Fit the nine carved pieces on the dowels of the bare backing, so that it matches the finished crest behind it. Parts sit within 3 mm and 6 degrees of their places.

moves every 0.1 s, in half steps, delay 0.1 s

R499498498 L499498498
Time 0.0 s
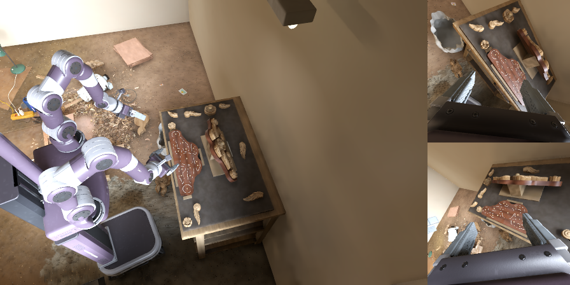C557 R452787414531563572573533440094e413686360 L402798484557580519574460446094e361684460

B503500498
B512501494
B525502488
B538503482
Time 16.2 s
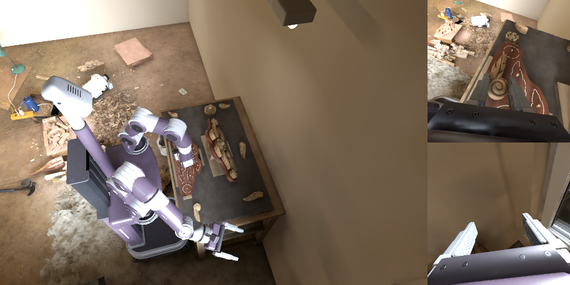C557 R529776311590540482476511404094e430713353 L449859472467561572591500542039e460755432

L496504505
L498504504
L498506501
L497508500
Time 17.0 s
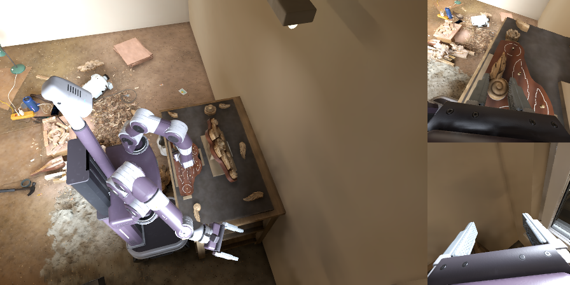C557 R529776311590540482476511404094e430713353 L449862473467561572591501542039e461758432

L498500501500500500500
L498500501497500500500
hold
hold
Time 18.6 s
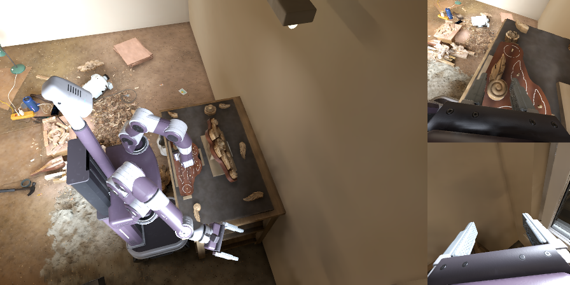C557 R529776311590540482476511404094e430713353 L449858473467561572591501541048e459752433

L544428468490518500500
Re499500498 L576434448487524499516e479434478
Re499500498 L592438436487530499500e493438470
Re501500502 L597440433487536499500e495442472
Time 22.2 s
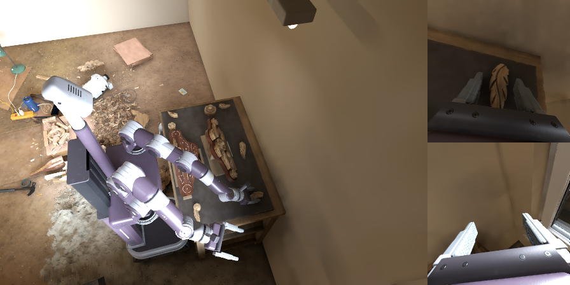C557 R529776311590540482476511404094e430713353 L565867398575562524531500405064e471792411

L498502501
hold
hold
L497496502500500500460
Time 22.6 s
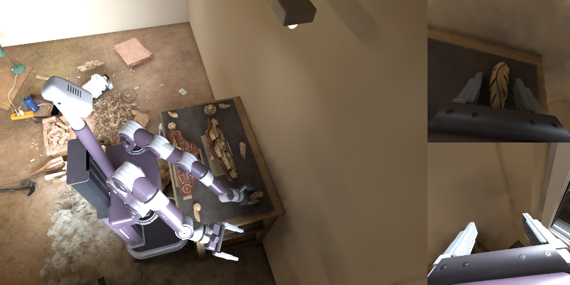C557 R529776311590540482476511404094e430713353 L565868398575562524531500405064e471793411

L496496501500500500460
L497496500500500500460
L498498501500500500490
L498498501500500500490
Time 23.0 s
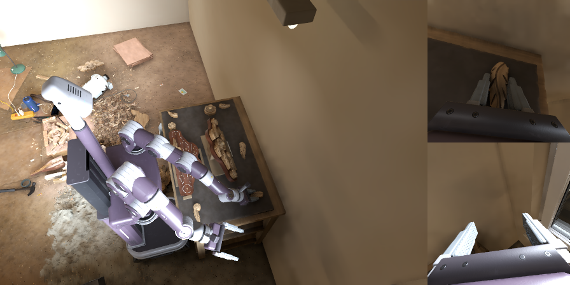C557 R529776311590540482476511404094e430713353 L565868398575562524531500405037e471793411

L497498502500500500490
hold
hold
hold
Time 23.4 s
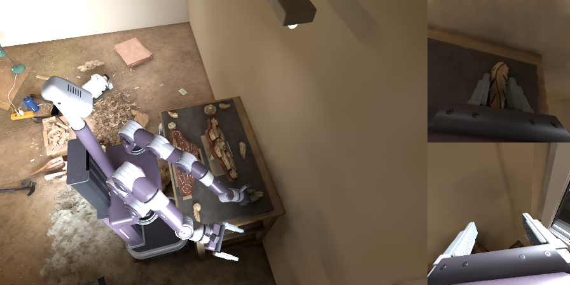C557 R529776311590540482476511404094e430713353 L565868398575562524531500405037e471793411

hold
hold
hold
L497496502
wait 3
L497484502
L497466502
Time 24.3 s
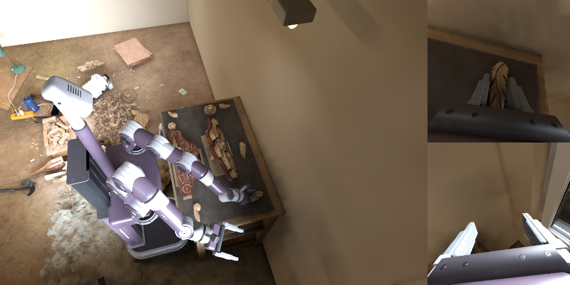C557 R529776311590540482476511404094e430713353 L565867398575562524531500405037e471792411

L497444502500502500500
L493424507500508503500
L475412528500520507500
L453412551502530513500
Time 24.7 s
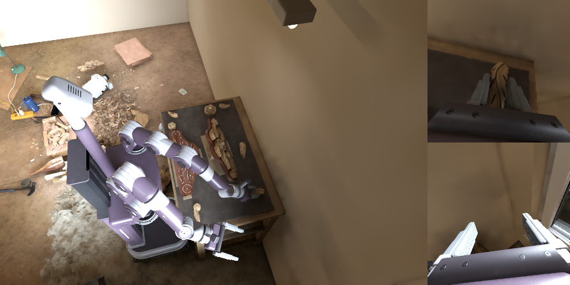C557 R529776310590540482476511404094e430713353 L564855399575562521526500403037e471780411

L437414567502538516500
L433422571500540517500
L435434564499538516500
L443442554501534514500e459420566
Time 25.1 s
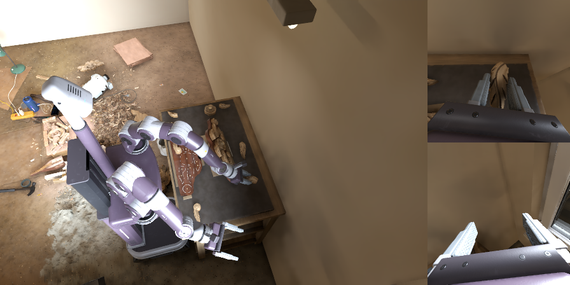C557 R529776311590540482476511404094e430713353 L552838411572570501499502400037e467749425

L449448546501532512500
L461464535500524510500
L471476528500514507500
L474480526501512504500
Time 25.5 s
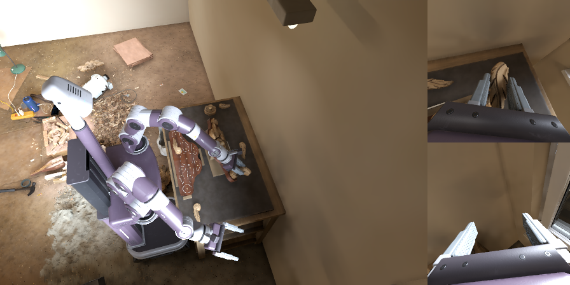C557 R529776311590540482476511404094e431713353 L542828420565575486478501402037e453739438

L475482523500512503500
Re500498500 L475480520498512504500e450532523
Re500496500 L477482519498512504500e464518521
Re500496500 L477480519500512503500e474504519
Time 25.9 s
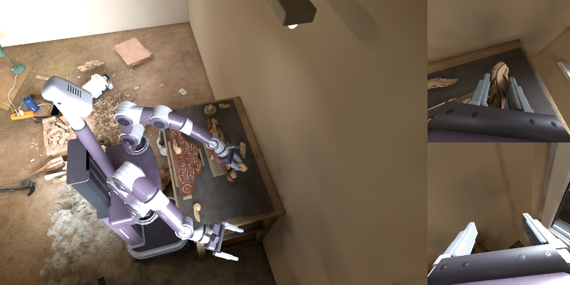C557 R529776311590540482476511404094e431712353 L538825424562576481471500404037e445744442

Re502496499 L463470534499522506500e465490527
L436458556499534508500e455472540
Re498504501 L415452571496542508500e454452545
L404458576495542506500e458448545
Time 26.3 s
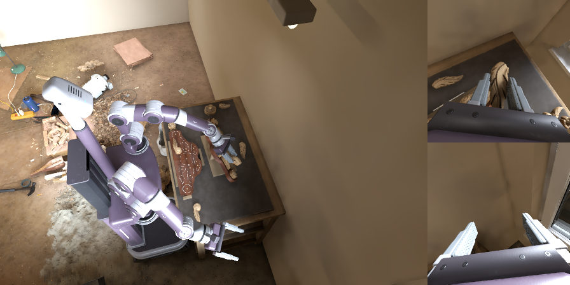C557 R529776311590540482476511404094e431712352 L526816434553578466450497414037e434739451

Re495506504 L400474577495540506500e469452542
Re496504501 L398490578495538504500e480456541
Re497504500 L398510574493536500500e489466543
Re499500498 L397524572492534499500e498474548
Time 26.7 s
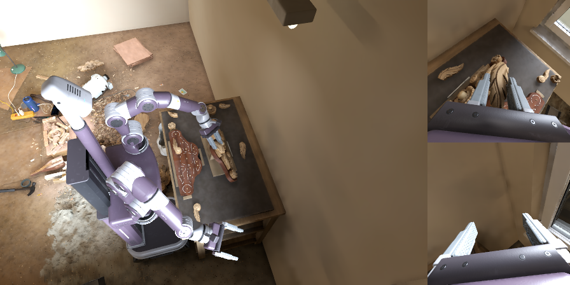C557 R529776311590540482476511404094e431713353 L505813450541576450428493431037e428730459

L397536569490530497500e503490552
L395546566489526495500e500510554
L400552562490522493500e494524556
L398556561491518491500e492534560
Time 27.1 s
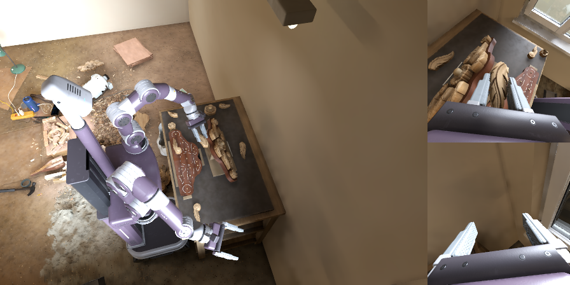C557 R529776311590540482476511404094e431712353 L487820462535570438417492445037e428730467

L398558561493516490500e488536565
L401556561493514490500e481540566
Re497502502 L413566553496512491500e481554563
L427584543499510491500
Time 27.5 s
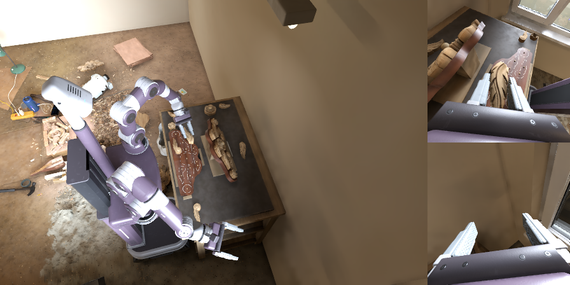C557 R529776311590540482476511404094e430713353 L465833476534562430411498455037e423741484

L453592527
L478590511
L493572500501500502500
L496546498
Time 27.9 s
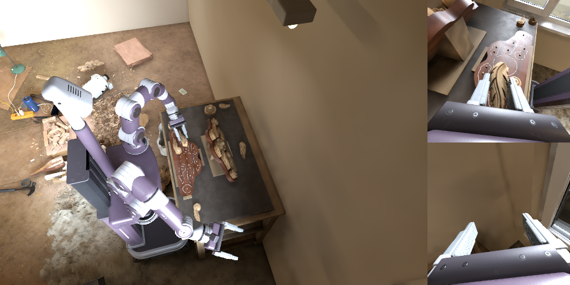C557 R529776311590540482476510404094e430713353 L459851479534561428410500457037e424754493

L497524500
hold
hold
hold
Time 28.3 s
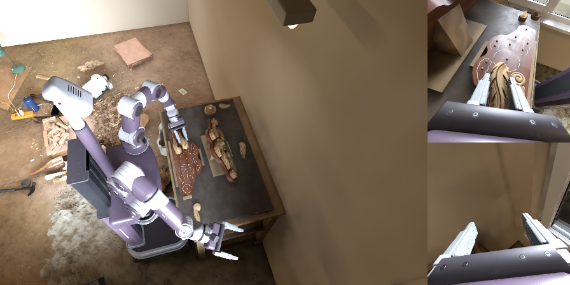C557 R529776311590540482476510404094e430713353 L459854479534562429410500457037e425756495

hold
hold
L500500497
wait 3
L502504499
L502512499500502500500
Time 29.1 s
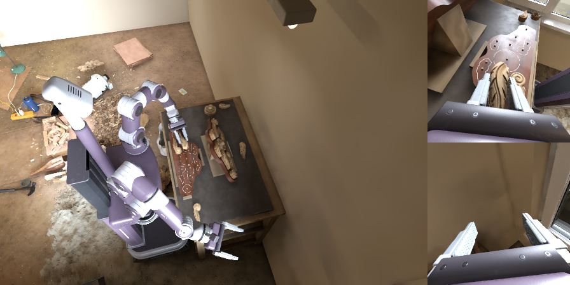C557 R529776311590540482476510404094e430713353 L459854479534562429410500457037e425757495

L502516499
L502516499502502499500
L502510499
L502506499
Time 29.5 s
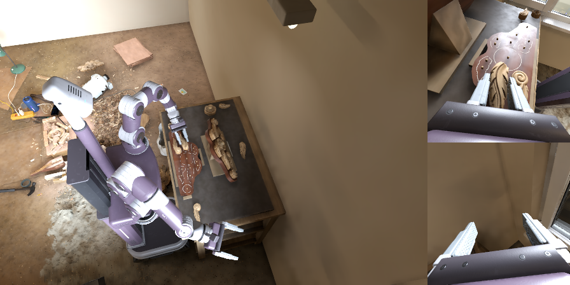C557 R529776311590540482476510404094e430713353 L460858479533562428409500458037e427760496

L499502498
hold
hold
hold
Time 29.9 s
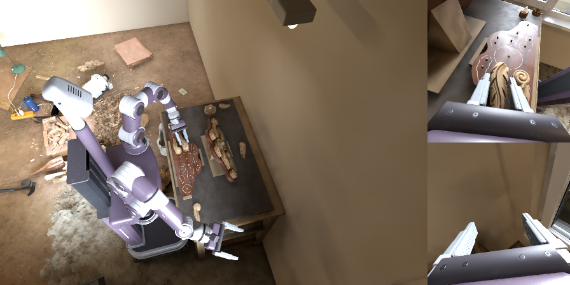C557 R529776311590540482476510404094e430713353 L460858479533562429409500458037e427760496

hold
L499500498498500501500
L499502498
L500504497
L500504497
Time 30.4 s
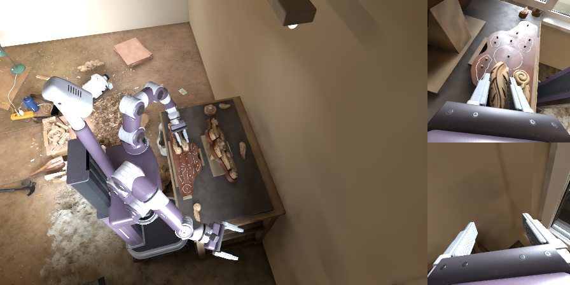C557 R529776311590540482476510404094e430713353 L460859479533561428409499458037e427761496

L500504497
L499504498
L499506498
L498510501
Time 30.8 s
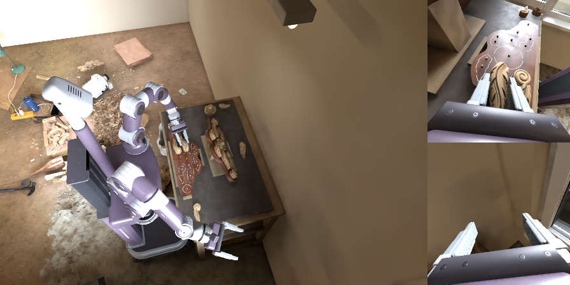C557 R529776311590540482476510404094e430713353 L460860478533561428409499458037e427762496

L498510501
L499510498
L499508498
L500498500500500500500
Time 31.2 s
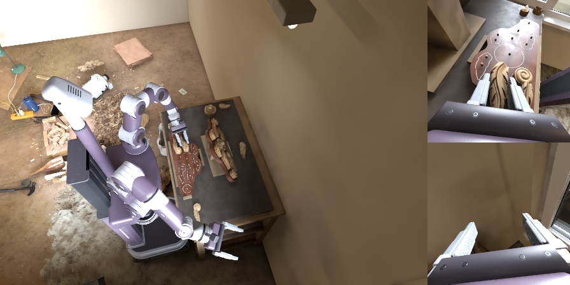C557 R529776311590540482476511404094e430713353 L460861478533561428409499458037e427763497

L499498498
hold
hold
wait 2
L500500500502500499510
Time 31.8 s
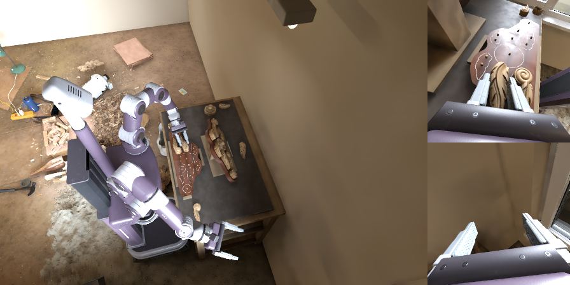C557 R529776311590540482476510404094e430713353 L460861478533561428409499458037e427763497

L500500500502500499506
L499498498
hold
hold
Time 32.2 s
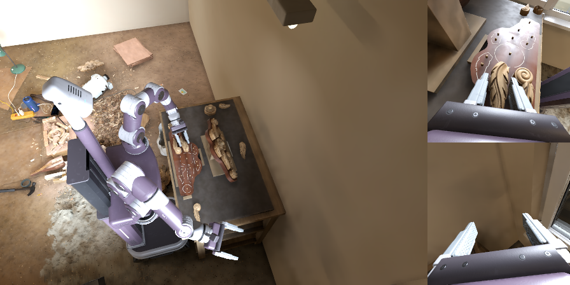C557 R529776311590540482476510404094e430713353 L460861478533561428409500458043e427763497

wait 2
L499486498
L499472498
L501452492
L504442475501502502500
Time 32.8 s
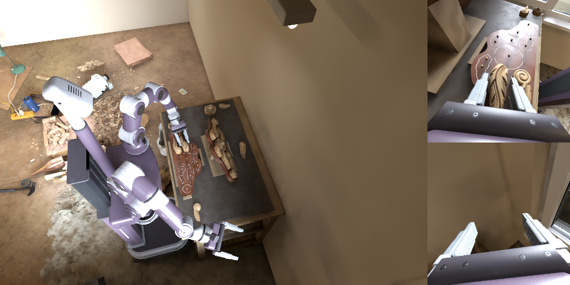C557 R529776311590540482476510404094e430713353 L460858478533562428409500458043e427758495

L513458439503506500500
L522486403503510500524
L526502385503512500500
L526506385503512500500
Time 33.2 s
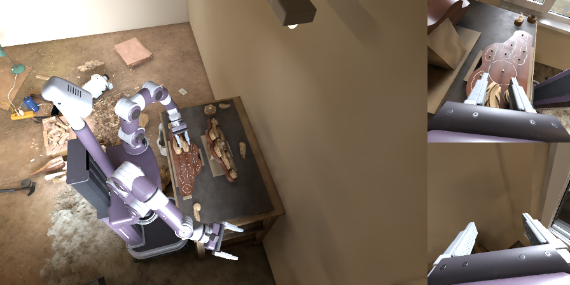C557 R529776311590540481475510404094e430713353 L463851464529564428407500463066e431751483

L525506384503512500500
L523506385503514500500
L523506385503514500500
L525506384503514500500
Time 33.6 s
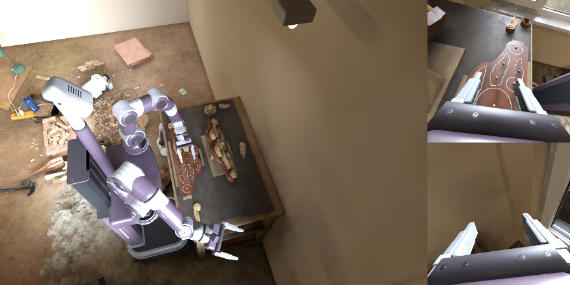C557 R529776311590540481475510404094e430713353 L468853443522566428404500471067e436750472

L525504384504514499500
L526504385504514499500
L523504385503512500500
L524506386503512500500
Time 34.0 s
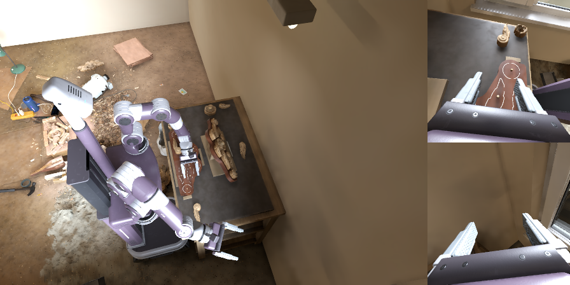C557 R529776311590540481475510404094e430713353 L474855415513570429402500482067e443750452

L526506385503512500500
L524504386502510499500
L522502403502508499500
L517502421
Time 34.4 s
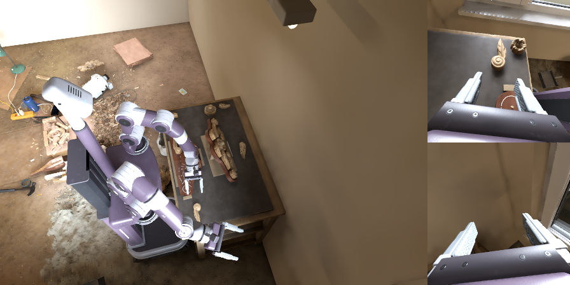C557 R529776311590540482475510404094e430713353 L479856392506572431400500490067e447753438

L511502447500502500500
L507500468
L503498488
L500498497
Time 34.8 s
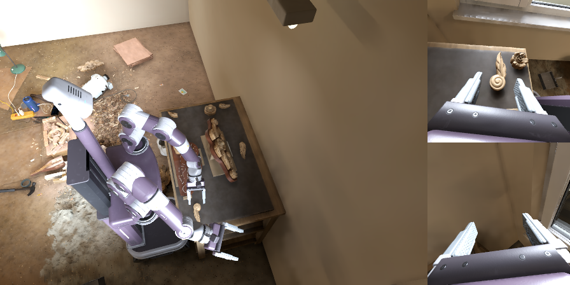C557 R529776310590540482476511404094e430713353 L482857382505572431400499492067e448754433

hold
L498500501
hold
hold
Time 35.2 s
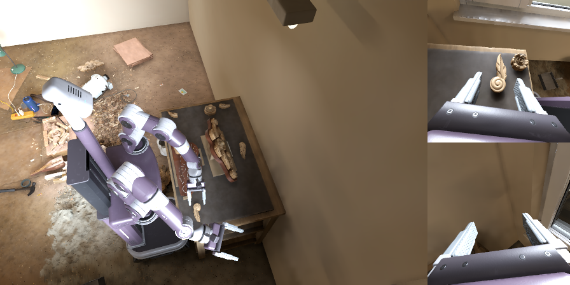C557 R529776311590540482476511404094e430713353 L482857382505572431400499492067e448755433

hold
L498500504500502500500
hold
L500498503
hold
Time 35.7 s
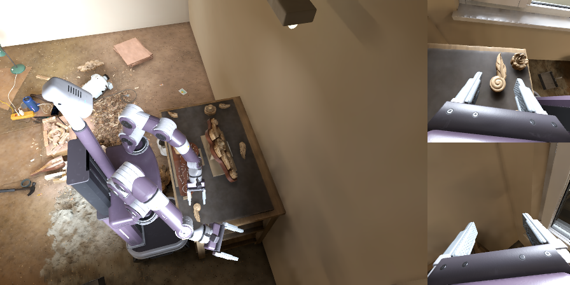C557 R529776311590540482476511404094e430713353 L482857382504572431400499493067e448755433

hold
L497508492
L497520485499498498500
L496532481
L497538482
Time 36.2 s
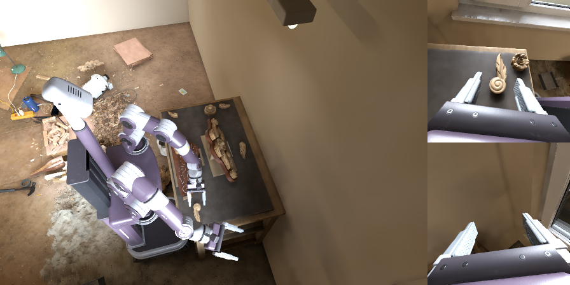C557 R529776311590540482476511404094e430713353 L482860380505572431400500492067e449758431

L497536490
L498528497
L498518501
hold
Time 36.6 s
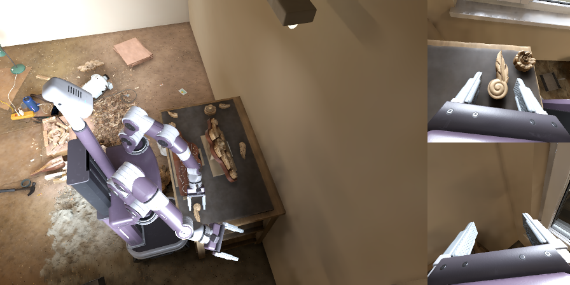C557 R529776311590540482476511404094e430713353 L482867377505572431400500492067e450764429

L497502502
hold
hold
L498498501500500500460
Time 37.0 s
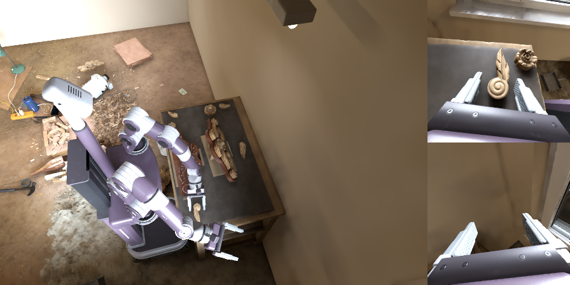C557 R529776311590540482476511404094e430713353 L482868378505572431400500492067e450764429

L498498501500500500460
L498498501500500500460
hold
L498498501500500500460
L498498501499500498490
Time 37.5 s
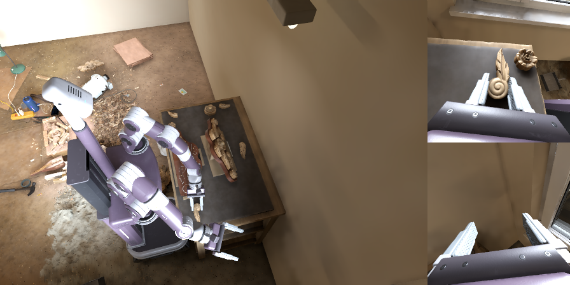C557 R529776311590540482476511404094e430713353 L482868378505572431400500492039e450764429

L498498501499500498490
L498498501500500500490
hold
hold
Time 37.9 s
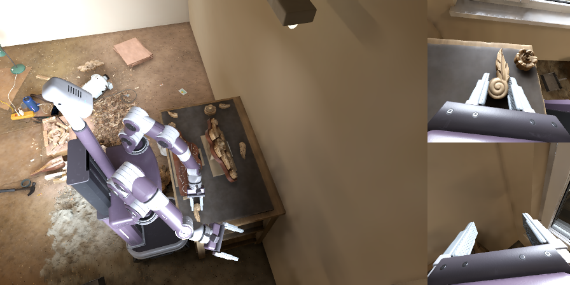C557 R529776311590540482476511404094e430713353 L482868377506572431400500492039e450764429

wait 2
L500486503
L498472504
L494452512
L488442524
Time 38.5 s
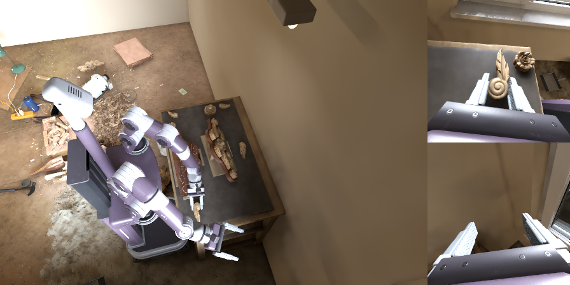C557 R529776311590540482476511404094e430713353 L482862378506572431400500492039e449760430

L475454558
L462476591500502500500
L457490608
L453492610
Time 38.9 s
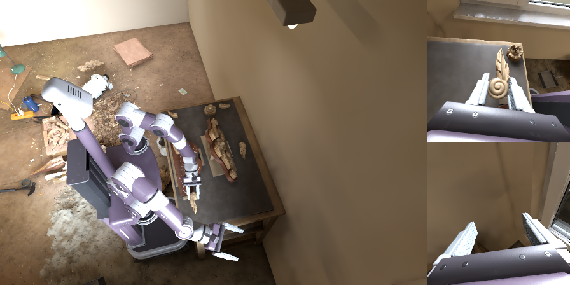C557 R529776311590540482476511404094e430713353 L475856394506572430400501492039e444751441

L453494610501504502500
L453494610
L453494610
L454494607
